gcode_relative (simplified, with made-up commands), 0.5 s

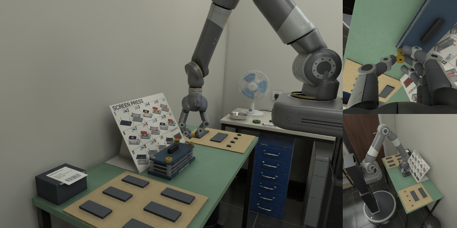R 496 0 135, 2 1 -100, 88 48 2, 21, tips 0 -21 175, 30 14 176, 0 23 179, -30 14 176. Base. Camera 89 968 481, 46 -85 -24, -88 -48 2

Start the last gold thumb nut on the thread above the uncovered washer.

G91 G1 X26.8 Y67.5 Z-0.4 A-0.1 B-0.4 C58.0 S5.5
